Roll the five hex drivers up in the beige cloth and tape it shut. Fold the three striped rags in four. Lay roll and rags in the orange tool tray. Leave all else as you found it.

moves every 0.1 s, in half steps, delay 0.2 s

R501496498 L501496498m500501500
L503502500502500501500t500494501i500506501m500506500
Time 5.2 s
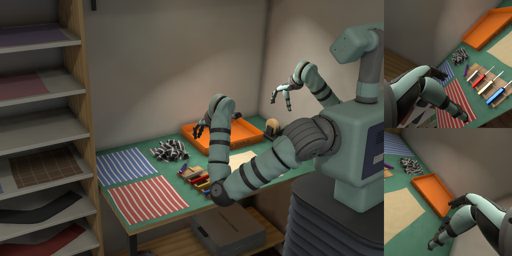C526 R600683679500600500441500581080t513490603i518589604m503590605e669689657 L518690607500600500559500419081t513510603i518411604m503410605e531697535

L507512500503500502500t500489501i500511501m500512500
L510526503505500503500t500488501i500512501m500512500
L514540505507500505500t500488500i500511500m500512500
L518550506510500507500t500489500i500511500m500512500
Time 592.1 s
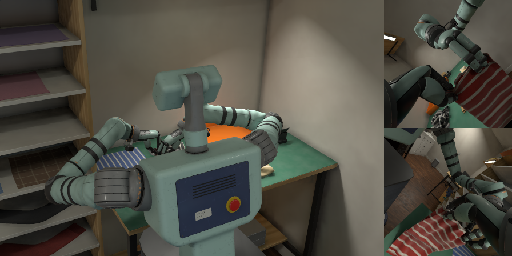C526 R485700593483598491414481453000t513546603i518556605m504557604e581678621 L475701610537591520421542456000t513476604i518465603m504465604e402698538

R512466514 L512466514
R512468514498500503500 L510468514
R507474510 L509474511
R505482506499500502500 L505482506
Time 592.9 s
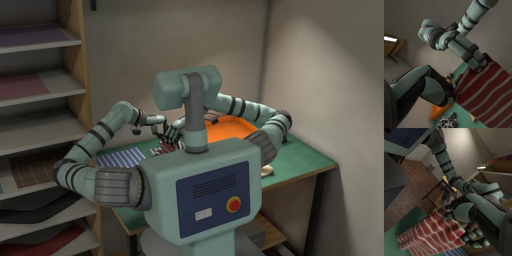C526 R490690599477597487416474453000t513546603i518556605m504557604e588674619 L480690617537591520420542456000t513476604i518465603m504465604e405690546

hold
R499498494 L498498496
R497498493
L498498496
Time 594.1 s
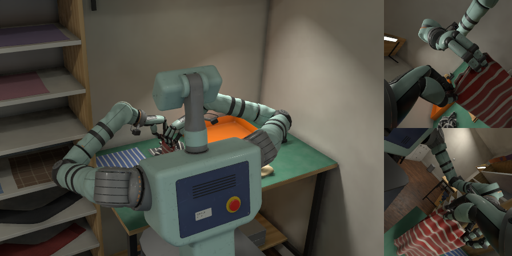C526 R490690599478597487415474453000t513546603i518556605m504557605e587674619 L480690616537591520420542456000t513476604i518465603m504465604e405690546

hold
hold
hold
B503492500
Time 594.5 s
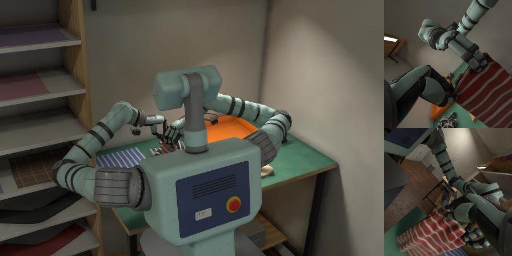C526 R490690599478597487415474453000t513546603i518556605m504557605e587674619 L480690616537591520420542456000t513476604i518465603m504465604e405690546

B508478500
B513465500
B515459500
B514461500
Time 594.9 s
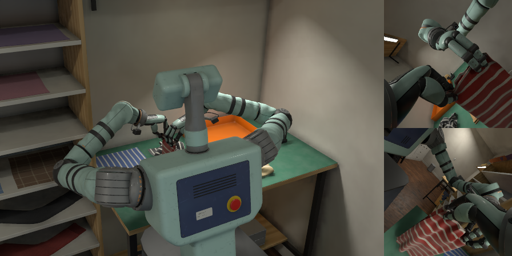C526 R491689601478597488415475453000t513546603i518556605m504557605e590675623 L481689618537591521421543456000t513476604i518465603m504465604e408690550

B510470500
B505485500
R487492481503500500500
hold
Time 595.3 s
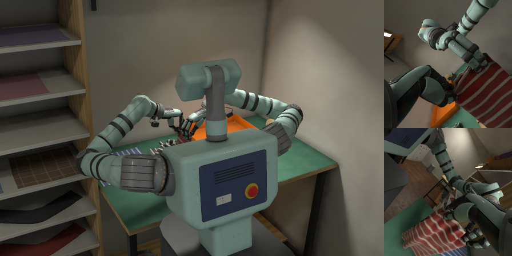C526 R506690618477596486416473453000t513546603i518556605m504557605e602674636 L496690635536591519420541456000t513476604i518465603m504465604e420690563

hold
hold
hold
hold
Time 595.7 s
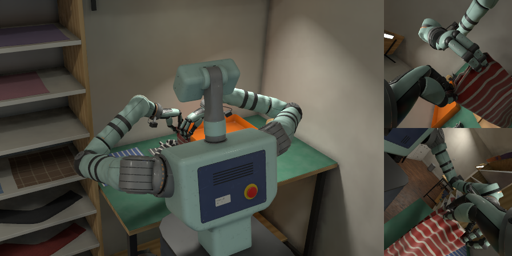C526 R503689615478597488415475453000t513546603i518556605m504557605e602675636 L493689632537591520421542456000t513476604i518465603m504465604e420690563

hold
hold
R494498501 L494496501
R493498510 L493498510500498500500
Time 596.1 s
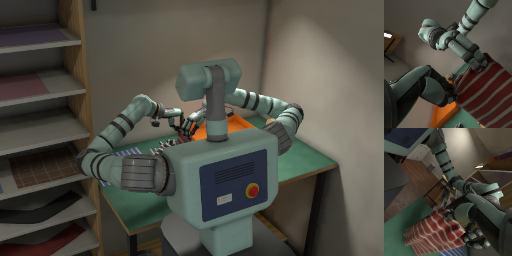C526 R505690616477597487415474453000t513546603i518556605m504557605e602675636 L495690633537591520420542456000t513476604i518465603m504465604e420690563

R489498519 L489500519500496500500
R484498526 L484498526500496500500
R480498528 L479498529500496500500
R478498531 L478498531503494500500
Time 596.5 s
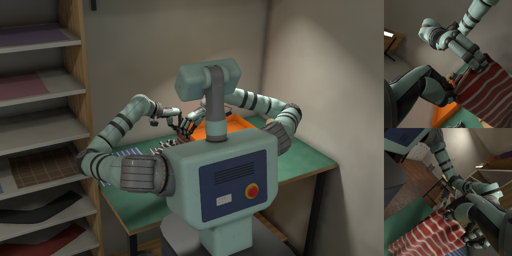C526 R503690619477597487416474453000t513546603i518556605m504557605e599676637 L493690637536591520421542455000t513476604i518465603m504465604e421689564

R478498531 L478498531503494500500
R480498532 L478498531502494501500
R481498531 L478498531
R483498527 L480498528500496500500
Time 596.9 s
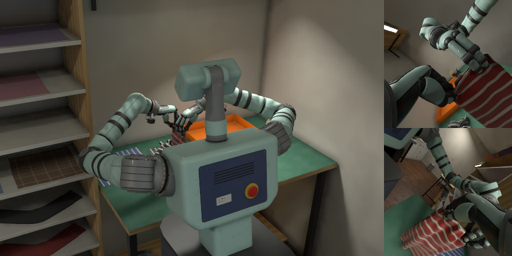C526 R498690627478597487416474453000t513546603i518556605m504557605e594677639 L488690644536591522423542452000t513476604i518465603m504465604e423688566

R486498520 L486498520501496498500
R490496510 L492496511503496500500
R495496504
hold
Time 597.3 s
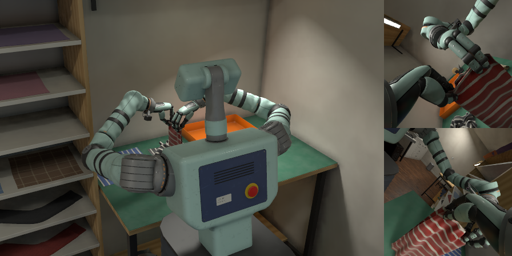C526 R494691633477597487416474453000t513546603i518556605m504557605e590677640 L484691650536590523425543450000t513476604i518465603m504465604e424687568

L500498497
hold
hold
hold
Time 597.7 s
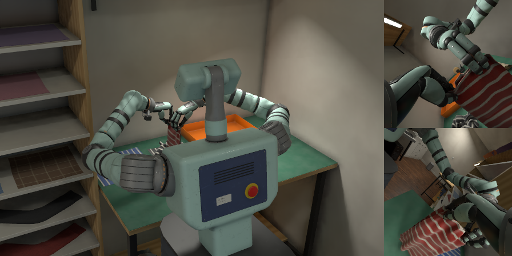C526 R494691633477597487416474453000t513546603i518556605m504557605e590677640 L484690651535590524425543450000t513476604i518465603m504465604e424687568

hold
hold
hold
hold
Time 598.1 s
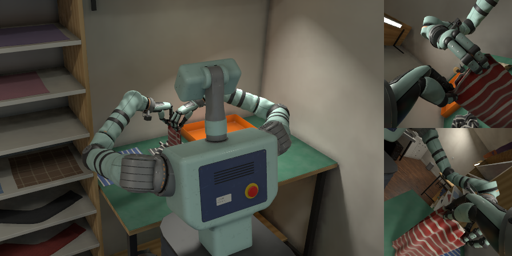C526 R494691633477597487416474453000t513546603i518556605m504557605e590677640 L484691651535590524425543450000t513476604i518465603m504465604e424687568

hold
hold
hold
hold
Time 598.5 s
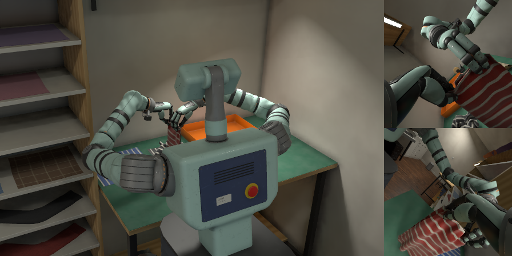C526 R494691633477597487416474453000t513546603i518556605m504557605e590677640 L484691651535590524425543450000t513476604i518465603m504465604e424687568

hold
hold
hold
hold
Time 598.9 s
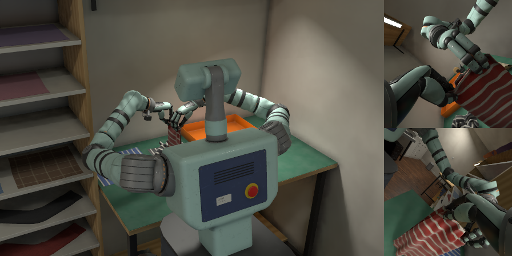C526 R494691633477597487416474453000t513546603i518556605m504557605e590677640 L484691651535590524425543450000t513476604i518465603m504465604e424687568

hold
hold
hold
hold
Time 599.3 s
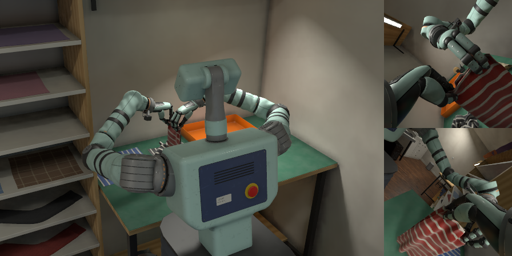C526 R494691633477597487416474453000t513546603i518556605m504557605e590677640 L484691651535590524425543450000t513476604i518465603m504465604e424687568

hold
hold
hold
hold
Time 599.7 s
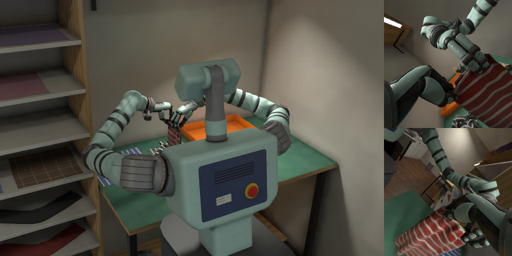C526 R494691633477597487416474453000t513546603i518556605m504557605e590677640 L484691651535590524425543450000t513476604i518465603m504465604e424687568

R501498498 L500498497
R501500498 L500502500
R503504500 L502504501
R503506502 L503506502
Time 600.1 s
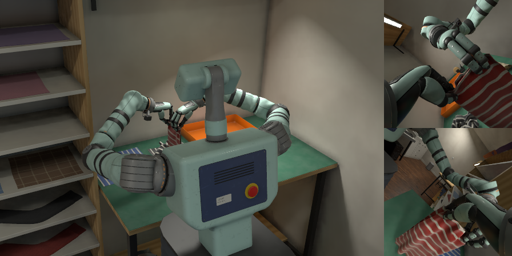C526 R494691633477597487416474453000t513546603i518556605m504557605e590677640 L484691651535590524425543450000t513476604i518465603m504465604e425688568

R502506501501500498500 L502508501499500502500
R498506499 L498506499
R492506494 L492504494499500502500
R484504488503500500500 L484504488498498503500
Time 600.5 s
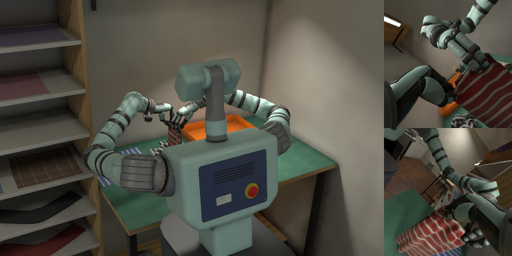C526 R495693634478597488415475453000t513546603i518556605m504557605e590678640 L484693652535591523425542449000t513476604i518465603m504465604e425688568

R479504485504500498500 L479504485497498505500
R476502483502500497500 L477502484497498505500
R474502482502500497500 L477502484497498505500
R476504483502500497500 L474504484497498505500
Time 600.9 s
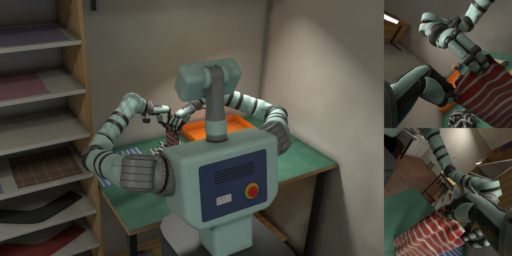C526 R492694633479597489415476453000t513546603i518556605m504557605e588679640 L481694650532592522424539448000t513476604i518465603m504465604e423688567

R476504483502500497500 L476506485497498505500
R474508484502500497500 L477508484495498507500
R476512483502500497500 L477512484494498508500
R476518483503500495500 L476518485493496510500
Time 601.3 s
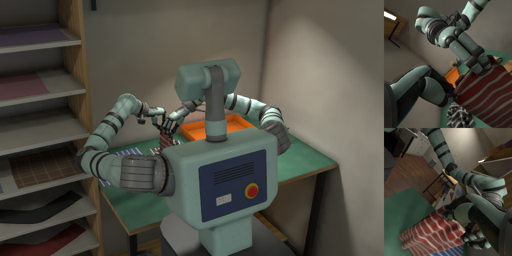C526 R485696629482598490414480452000t513546603i518556605m504557605e580679642 L475696647528594520424534445000t513476604i518465603m504465604e419688563

R476522483503500495500 L476522485492496511500
R476524483503500495500 L477522484492498511500
R476524483503500495500 L477522484492498511500
R476524483503500495500 L479524485492496511500
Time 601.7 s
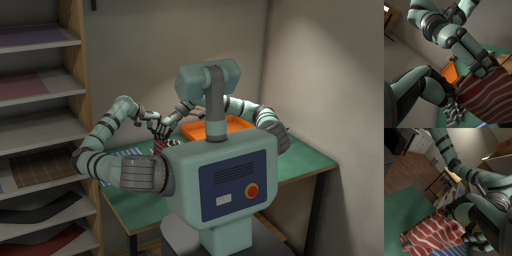C526 R480701626486599492414484452000t513546603i518556605m504557605e574680642 L469701644520597515423525442000t513476604i518465603m504465604e416687561

R474522484503500495500 L478524487492496511500
R474524484503500495500 L477524484492498511500
R476524483503500495500 L477524484492498511500
R476524483503500495500 L478524487489496512500
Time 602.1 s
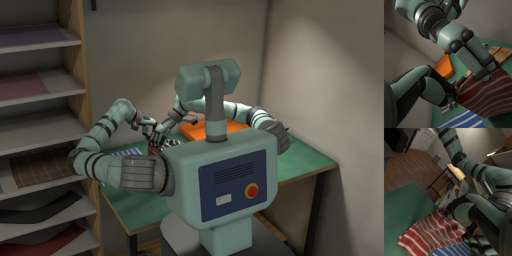C526 R474707623490599495413489451000t513546603i518556605m504557604e567682641 L464707641512599510423515439000t513476604i518465603m504465603e414686558

R476522483503500495500 L478524487489496512500
R476522483503502495500 L479522485492496511500
R476524483503502495500 L479522485492496511500
R474524484503500495500 L479524485490498510500
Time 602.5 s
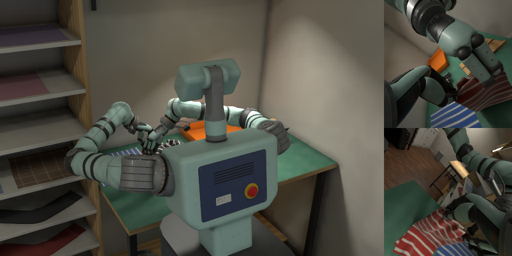C526 R468713620494600497413494451000t513546603i518556605m504557604e560683640 L458714638503600502423504436000t513476604i518465603m504465603e412686557

R477522484503500495500 L479524485490498510500
R479520485503500495500 L479520488493498510500
R484516488 L485514490494498508500
R490510493503500500500 L491510491495498507500
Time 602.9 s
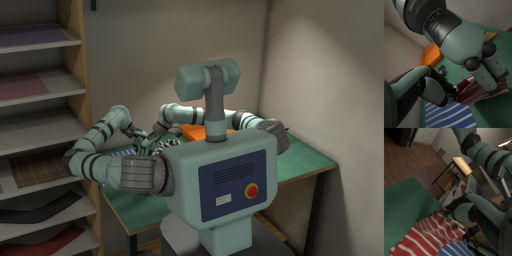C526 R463719617499600499413498452000t513546603i518556605m504556604e553685639 L453719635495600496425494434000t513476604i518465603m504465603e411685555

R496502495503500500500
hold
hold
hold
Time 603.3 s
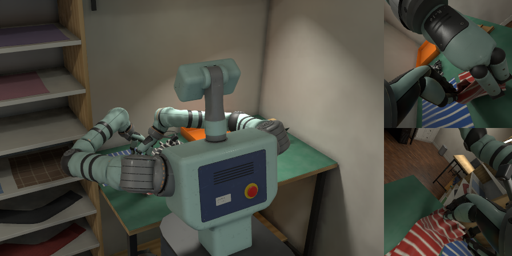C526 R460722616500600501413500451000t513546603i518556605m504556604e551685638 L451722634492599493426489434000t512476604i518465603m504465603e411685555

hold
hold
R504496501 L503496500
L504496501
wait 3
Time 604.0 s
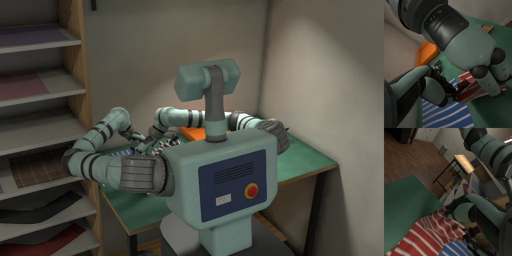C526 R461721616500600501413500451000t513546603i518556605m504556604e552685638 L452722634492599493426489434000t512476604i518465603m504465603e411685556

R506502499499500502500 L504502498
R507506500497500505500 L506506499497502500500
R510512503496500509500 L509512501495504504500
R514518505495500511500 L512518504497504505500
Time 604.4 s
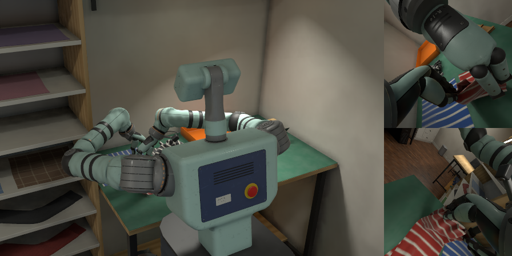C526 R461722616498600499413498451000t513546603i518556605m504556604e553687638 L452723634492599492425489434000t512476604i518465603m504465603e412685556

R517522504492500511500 L517520504495504507500
R517524504491500513500 L517522504495506507500
R518522506494500513500 L518522506495506507500
R520524507494500513500 L520522507495504507500
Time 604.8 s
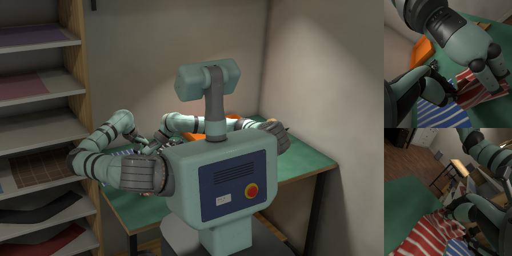C526 R464727617489599494413488452000t513546603i518556605m504556604e560694637 L455728635487599489424483438000t513476604i518465603m504465603e415687560

R521522508494500513500 L519522508495502507500
R522524511495500511500 L521522508495504507500
R522524511493500510500 L521522508495504507500
R521524508492500511500 L520522509495502507500
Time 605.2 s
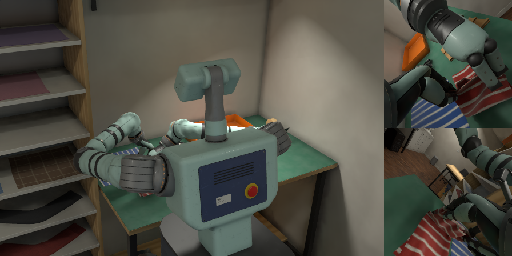C526 R468733619480597489415478453000t513546603i518556605m504556604e568701634 L459733637482597485423477441000t513476604i518465603m504465603e420688564

R521522508495500511500 L520522509497502508500
R521522508495500511500 L521520508497504508500
R519518508496500509500 L520518507495504507500
R517516507497500508500 L517516504497502505500
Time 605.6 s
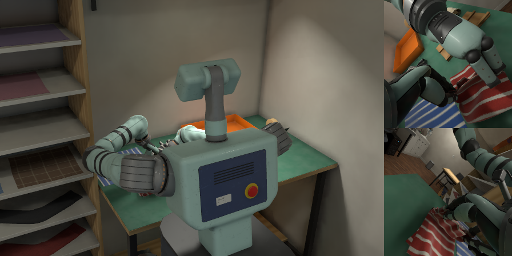C526 R473739622472595484417468454000t513546603i518556605m504556604e575708631 L463739639477596482423471444000t513476604i518465603m504465603e426689569

R515514506497500505500 L514512505499502504500
R514514505497500505500 L514510505499502504500
R514512505497500505500 L514510505
R515510503499500504500 L514512505499502502500
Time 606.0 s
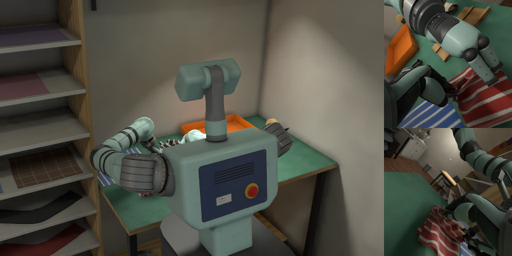C526 R476743623468593481419463455000t513546603i518556605m504556604e578712628 L466743641473594480423467446000t513476604i518465603m504465603e431690572

R515512503499500504500 L514512505498502503500
R514512505497500505500 L515510503498502503500
R512512504497500505500 L512510504
R512510504 L512510504500502503500
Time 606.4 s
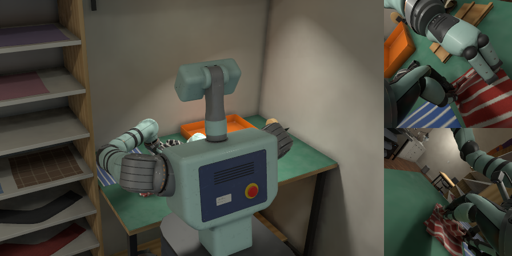C526 R479746625464591480420459456000t513546603i518556605m504556604e581714625 L469746643471593479423464447000t513476604i518465603m504465603e436690574

R509506501499500502500 L509506501
R504502501499500502500 L506502499499500502500
R503500500
hold
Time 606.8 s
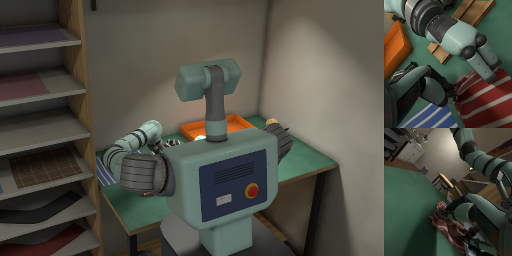C526 R481748626462590478421456456000t513546603i518556605m504556604e583716624 L471748644469593479423463448000t513476604i518465603m504465603e439691575

hold
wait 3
R498496496
L498498496
hold
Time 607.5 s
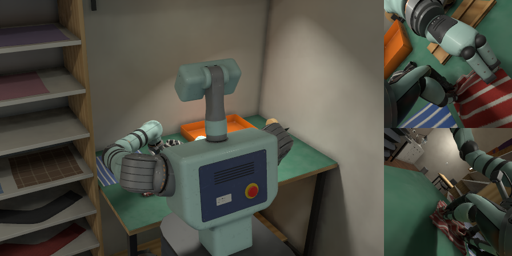C526 R481748626462590478421457456000t513546603i518556605m504556604e583716624 L471748644469593478423462448000t513476604i518465603m504465603e439691575

R500498497
L500496497
hold
R501498498 L501498498502502501500
R501502498502500501500 L503500500
R503502500 L503502500
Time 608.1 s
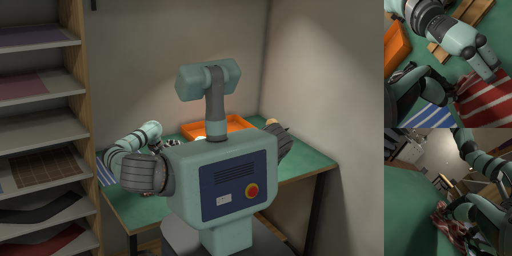C526 R481748626462590478421457456000t513546603i518556605m504556604e583716624 L471748644469593479423462448000t513476604i518465603m504465603e439691575

R503502500 L503500500
L501498498
hold
hold
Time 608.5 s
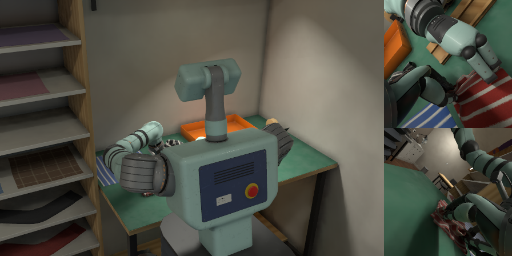C526 R481749626462590479421456456000t513546603i518556605m504556604e583717623 L472749644469593479423462449000t513476604i518465603m504465603e440691576

Rt502510495i499490497 Lt502485495i498506497m500501499
Rt501497500i500495499m500499500 Lt501492497i500495501m499492501
R501496498t500483502i500501500m500503501 Lt500502500i501483503m499482502
Rt501477502i500504500m500504501 L500496497t500507500i499477502m499474503
R500496497t501479501i500506501m500504501 Lt500509501i499479501m500482501
Rt500484500i500504500 Li499487500
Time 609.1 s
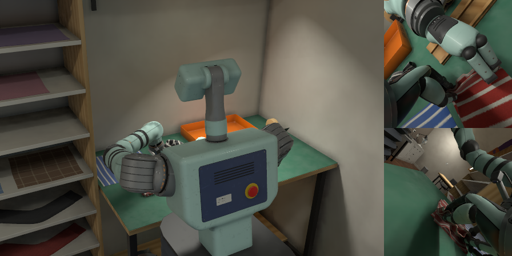C526 R481749626462590479421456456006t513538604i518556605m504558605e583717623 L472749644469593479423462449007t513474604i519456606m503453605e440691576

R500496497
L500496497
R500496497500502500500
hold
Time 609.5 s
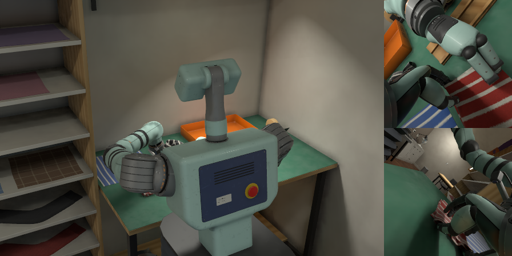C526 R481749626462590479421456456029t513519604i518561605m504560606e583717623 L472749644469593479423462449030t513482604i518439606m503440605e440691576

hold
L500496497
R501496498 L500494497
hold
R500494497
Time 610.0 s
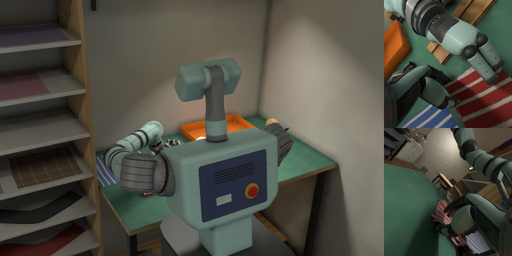C526 R481749626462590479421456457030t513518604i518561605m504560606e584717623 L472749644469593479423462449030t513482604i518439606m503440605e440691576

L501494498
hold
R501496498
R501494498 L501494496
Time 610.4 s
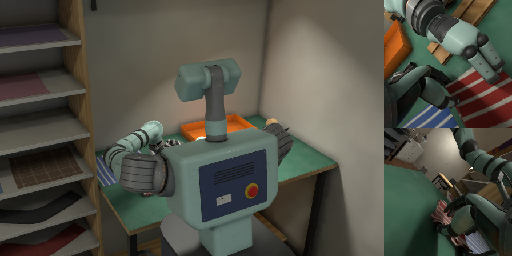C526 R481749626462590479421456457030t513518604i518561605m504560606e584716623 L472748644469593479423462449030t513482604i518439606m503440605e441691576

hold
hold
L500496497
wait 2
R501494498 L501496498
R504494501 L503494500
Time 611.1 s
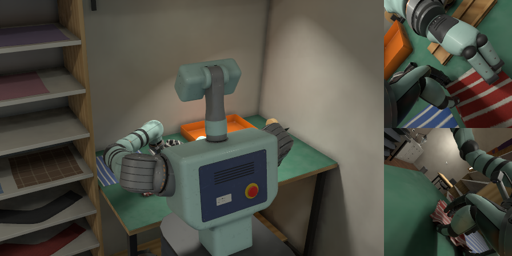C526 R482748626462590479421456457030t513518604i518561605m504560606e584716623 L472748644469593479423462449030t513482604i518439606m503440605e440691576

R506494502 L507494500
R508494503500498500500 L509492501
R509492504 L510492503
R510488503 L510490503
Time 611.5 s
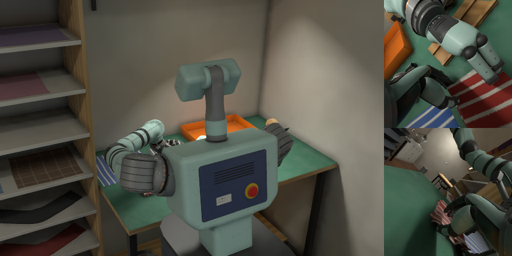C526 R483748627462590479421456456030t513518604i518561605m504560606e585716624 L473747645468593479423462449030t513482604i518439606m503440605e442690577

R512482501 L507482500
R510476500 L504474498
R508468496 L501466498
R509462494 L500462497
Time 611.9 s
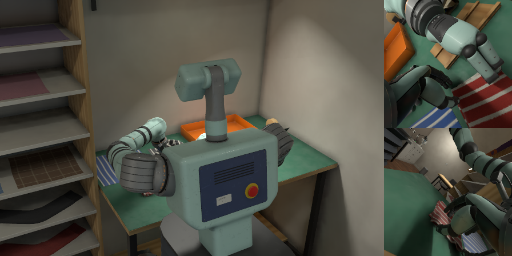C526 R485744628462590479421456456030t513518604i518561605m504560606e587714624 L475744646469593479423462449030t513482604i518439606m503440605e443688578

R509460494 L500460497
R508462496 L500462497
R506470495 L498470496
R505480496 L498480496
